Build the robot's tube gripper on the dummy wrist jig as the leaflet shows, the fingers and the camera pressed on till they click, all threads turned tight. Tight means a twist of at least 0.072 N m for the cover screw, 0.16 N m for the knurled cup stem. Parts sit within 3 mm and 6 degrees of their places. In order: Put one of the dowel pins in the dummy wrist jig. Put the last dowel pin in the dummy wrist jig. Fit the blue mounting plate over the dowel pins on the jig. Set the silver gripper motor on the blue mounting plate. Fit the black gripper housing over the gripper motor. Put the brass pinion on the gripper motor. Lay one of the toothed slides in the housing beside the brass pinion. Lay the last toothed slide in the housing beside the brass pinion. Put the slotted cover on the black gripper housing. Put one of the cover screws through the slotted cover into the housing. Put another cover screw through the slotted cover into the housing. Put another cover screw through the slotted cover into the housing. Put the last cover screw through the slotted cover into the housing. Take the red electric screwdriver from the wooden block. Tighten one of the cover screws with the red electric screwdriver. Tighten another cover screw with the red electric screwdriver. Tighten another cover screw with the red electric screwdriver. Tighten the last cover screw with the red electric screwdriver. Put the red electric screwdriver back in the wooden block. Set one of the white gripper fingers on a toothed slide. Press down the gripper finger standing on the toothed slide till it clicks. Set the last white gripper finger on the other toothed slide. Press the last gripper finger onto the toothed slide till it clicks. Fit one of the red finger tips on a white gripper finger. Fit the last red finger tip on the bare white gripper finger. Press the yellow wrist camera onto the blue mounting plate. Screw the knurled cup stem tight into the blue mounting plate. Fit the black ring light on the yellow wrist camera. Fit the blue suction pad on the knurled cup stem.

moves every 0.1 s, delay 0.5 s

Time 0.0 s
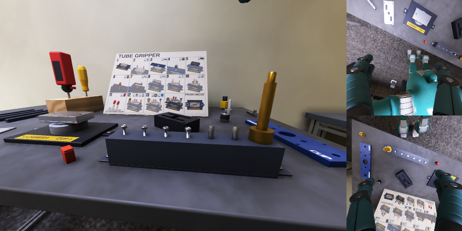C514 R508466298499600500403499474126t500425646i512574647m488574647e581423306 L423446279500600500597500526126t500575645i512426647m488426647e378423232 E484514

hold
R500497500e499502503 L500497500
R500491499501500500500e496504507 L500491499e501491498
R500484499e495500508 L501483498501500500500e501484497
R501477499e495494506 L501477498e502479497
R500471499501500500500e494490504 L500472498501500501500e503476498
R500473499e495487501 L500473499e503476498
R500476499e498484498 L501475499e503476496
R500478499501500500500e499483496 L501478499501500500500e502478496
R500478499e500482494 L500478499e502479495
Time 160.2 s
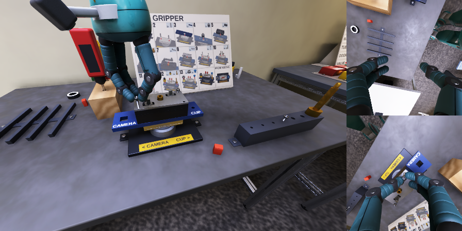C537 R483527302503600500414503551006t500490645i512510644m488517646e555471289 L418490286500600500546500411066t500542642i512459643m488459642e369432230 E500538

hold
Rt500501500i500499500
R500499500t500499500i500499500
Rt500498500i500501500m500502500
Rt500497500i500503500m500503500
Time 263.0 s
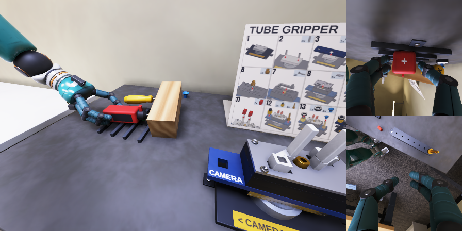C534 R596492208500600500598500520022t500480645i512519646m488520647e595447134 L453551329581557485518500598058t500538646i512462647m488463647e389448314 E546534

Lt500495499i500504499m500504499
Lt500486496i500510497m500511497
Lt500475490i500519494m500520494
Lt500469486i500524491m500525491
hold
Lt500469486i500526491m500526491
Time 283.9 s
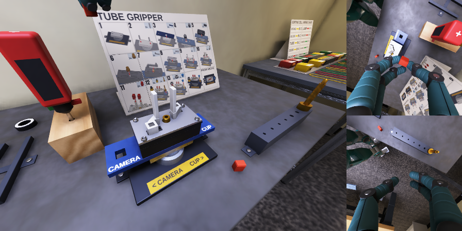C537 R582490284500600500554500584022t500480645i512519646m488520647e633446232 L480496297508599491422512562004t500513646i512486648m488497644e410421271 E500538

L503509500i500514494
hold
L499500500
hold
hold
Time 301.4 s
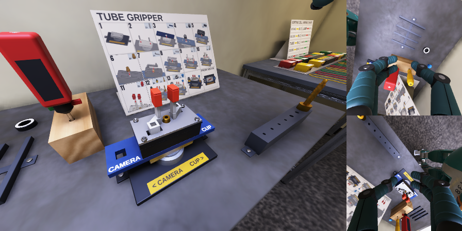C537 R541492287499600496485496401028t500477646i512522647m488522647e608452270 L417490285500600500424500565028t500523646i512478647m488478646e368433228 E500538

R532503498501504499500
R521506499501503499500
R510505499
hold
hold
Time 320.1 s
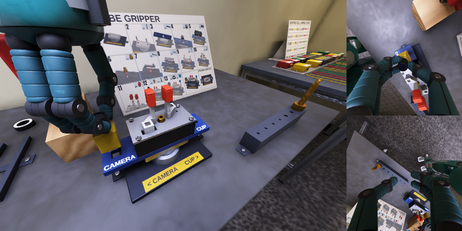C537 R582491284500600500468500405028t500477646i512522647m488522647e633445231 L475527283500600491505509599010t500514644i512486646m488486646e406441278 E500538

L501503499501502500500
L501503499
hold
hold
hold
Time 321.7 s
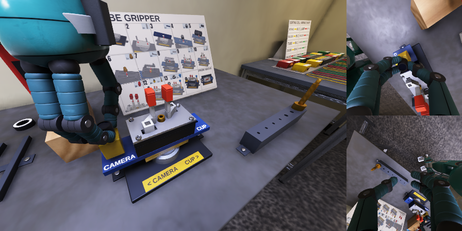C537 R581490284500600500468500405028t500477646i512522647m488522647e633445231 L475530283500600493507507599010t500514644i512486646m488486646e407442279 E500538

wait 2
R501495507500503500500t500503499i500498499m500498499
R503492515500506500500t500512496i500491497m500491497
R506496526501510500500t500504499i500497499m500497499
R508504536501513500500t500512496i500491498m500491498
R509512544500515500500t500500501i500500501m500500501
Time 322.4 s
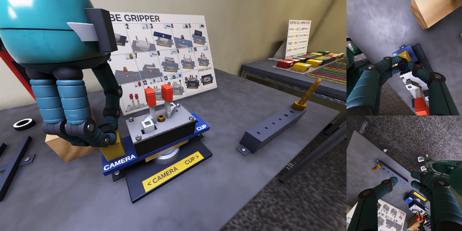C537 R582490284500600500468500405028t500477646i512522647m488522647e633445231 L475531283500600493507507599010t500514644i512486646m488486645e407443280 E500538

R511519548500517500500t500495502i500503502m500503502
R511525547501517500500
R509529541502515499500i500503501
R507531531502512499500e492512516
R505529521501509500500e495510510
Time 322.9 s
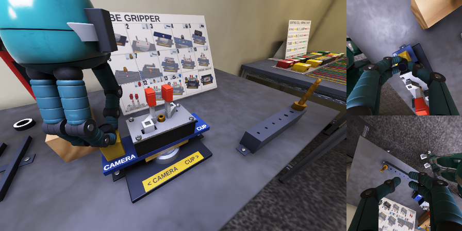C537 R584489294500600501454501411014t500485643i512516645m488516645e631448238 L475531283500600493507507599010t500514644i512486646m488486645e407443280 E500538

R502523511e498509504
R501517504
R500510501
hold
hold
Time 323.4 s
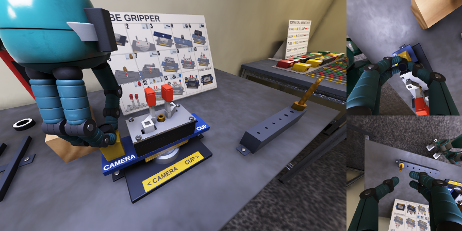C537 R589503317500600501431501428021t500480645i512519647m488519647e625456252 L475531283500600493507507599010t500514644i512486646m488486645e407443280 E500538

hold
R500510501500501500500
R500522502
R500532502
R500535501 Li500523489m500523489
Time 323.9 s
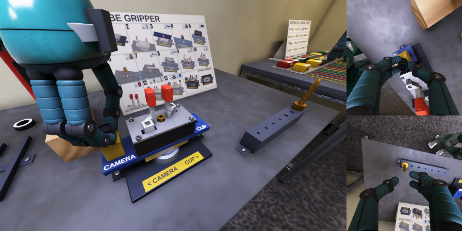C537 R590511320500600501428501430022t500480645i512519647m488519647e625459254 L475531283500600493507507599010t500514644i512486646m488486645e407443280 E500538

R500530500
R500521500
R500511500
hold
hold
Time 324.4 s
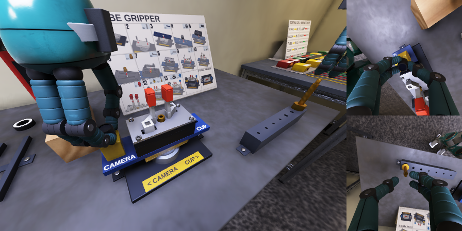C537 R590522321500600501428501431022t500480645i512519647m488519647e625463254 L475531283500600493507507599010t500514644i512486646m488486645e407443280 E500538

hold
Rt500504500i500495500m500495500
R499500501
Rt500504500i500495500m500495500
Rt500504500i500495500m500495500
Rt500504500i500495500m500495500
Rt500504500i500495500m500495500
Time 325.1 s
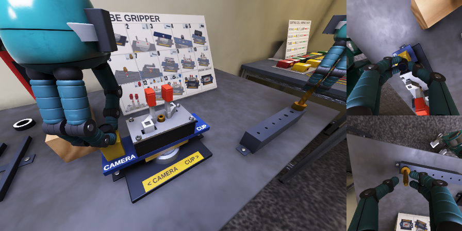C537 R590530321500600501428501431022t500480645i512519647m488519647e625467254 L475531283500600493507507599010t500514644i512486646m488486645e407443280 E500538

Rt500504500i500495500m500494500
Rt500504501i500495500m500495500
Rt500500501i500499499m500497499
Rt500503498i500497498
Rt500506496i500495497m500496497
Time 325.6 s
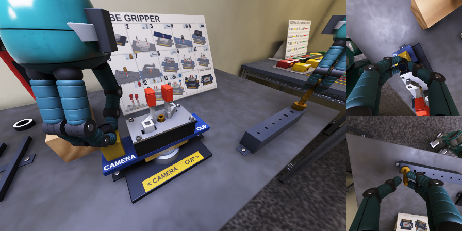C537 R590530321500600501428501431009t500486645i512512647m488512647e625467254 L475531283500600493507507599010t500514644i512486646m488486645e407443280 E500538

Rt500505497i500496498m500497498
R500498500t500505498i500495498
R500494500i500495499
R500488500
R500484500
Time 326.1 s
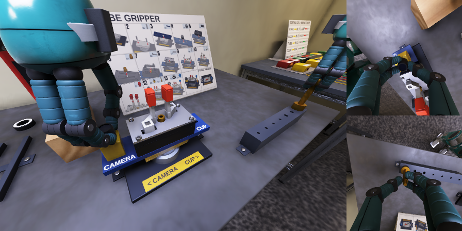C537 R590529321500600501428501431003t500488646i512509647m488507647e625467254 L475531283500600493507507599010t500514644i512486646m488486645e407443280 E500538

R500486500
Rt500505498i500495498m500497499
Rt500506498i500494498m500496499
R500500500i500494497
hold
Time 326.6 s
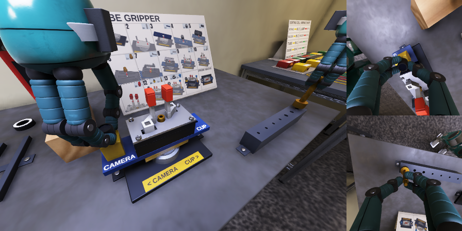C537 R590527321500600501428501431000t500490645i512508647m488506646e625466254 L475531283500600493507507599010t500514644i512486646m488486645e407443280 E500538

Rt500507497i500494497m500495498
hold
R500500500
hold
hold
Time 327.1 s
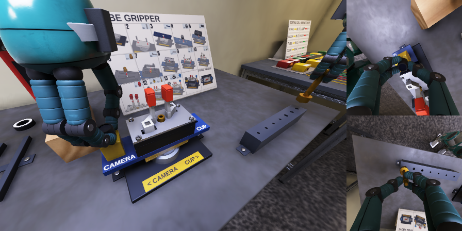C537 R590524321500600501428501431000t500490645i512508647m488506646e625465254 L475531283500600493507507599010t500514644i512486646m488486645e407443280 E500538

R493495498500495500500
R484489496499488500500
R471487493499478500500e493494508
R459488490499470501500e490495512
R448491488499465501500e485499518
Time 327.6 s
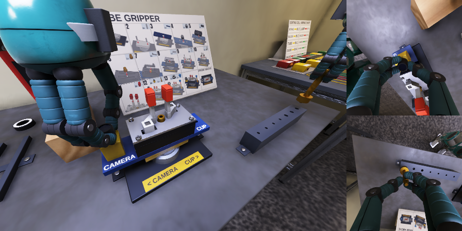C537 R590524321500600501428501431000t500490645i512508646m488505646e625465254 L475531283500600493507507599010t500514644i512486646m488486645e407443280 E500538

R442494486498462500500
R439494485498461500500
R438496485499462501500i500495498
R438498485499462501500
R438500485499462500500
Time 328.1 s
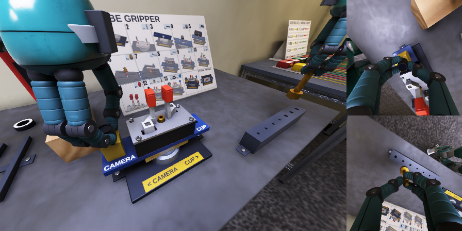C537 R575518318499600500459500409000t500491644i512507646m488504645e622463258 L475532283500600493507507599010t500514644i512486646m488486645e407443279 E500538

R439502485499461499500
R441504486499461500500e455502524
R451506488499465500500
R462508490499471500500
R477511494500482500500
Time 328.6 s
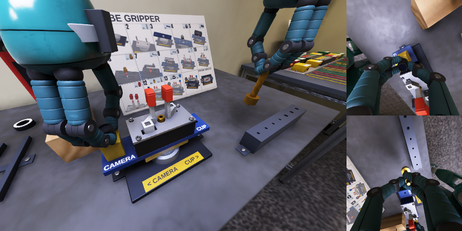C537 R540516310501600498532498405000t500494643i512505645m488503645e607466272 L475532283500600493507507599010t500514644i512486646m488486645e407443280 E500538

R489513497500492500500
R496509499
R499503500500500501500
hold
hold
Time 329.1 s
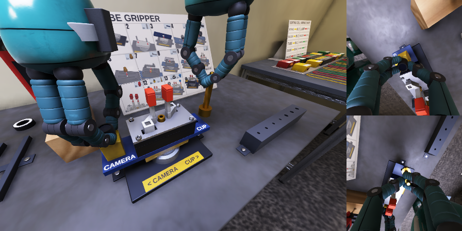C537 R513520303504600498582496443000t500494643i512505645m488503645e585468284 L475531283500600493507507599010t500514644i512486646m488486645e407443280 E500538

R499500502502500499500
R498501503503500498500
R498500502502500499500
hold
R500500500
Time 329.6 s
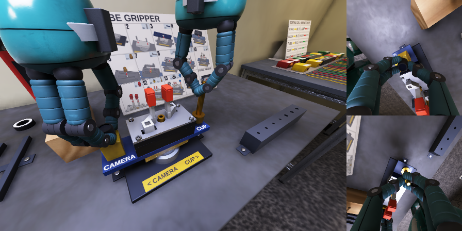C537 R512523303503600498584496446000t500494643i512505645m488503645e582470285 L475531283500600493507507599010t500514644i512486646m488486645e407443280 E500538

hold
hold
hold
R500501500499500499500
R500502500
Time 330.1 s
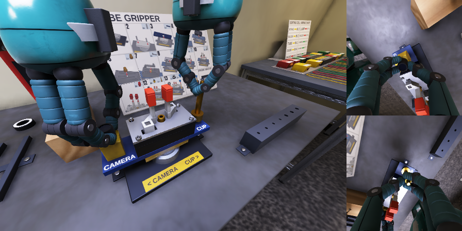C537 R511523304505600501584496446000t500494643i512505645m488503645e581470285 L475531283500600493507507599010t500514644i512486646m488486645e407443280 E500538

R499503500
hold
R500501500
hold
hold
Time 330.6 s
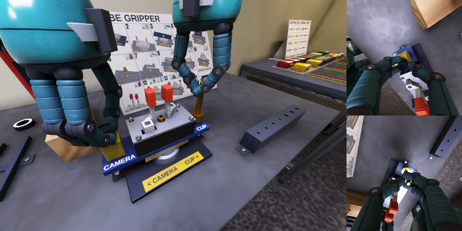C537 R511524304506600500584495446000t500494643i512505645m488503645e581470285 L475531283500600493507507599010t500514644i512486646m488486645e407443280 E500538

R501501501500509500500
R501501501500521500500
R502501502501537500500
R503501502501549500500
R504501502500555500500
R504501502500556499500e505501498
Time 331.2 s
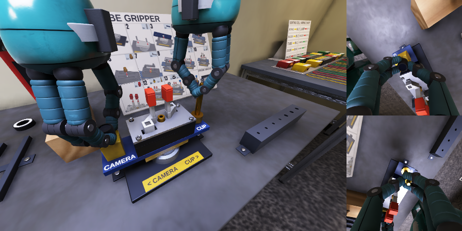C537 R511524303506600500583495445000t500494643i512504645m488503645e580470285 L475531283500600493507507599010t500514644i512486646m488486645e407443280 E500538

R504501500500556499500e506500498
R504501499501556500500
R504501499501556500500
R504501498500556500500
R503501497500556500500
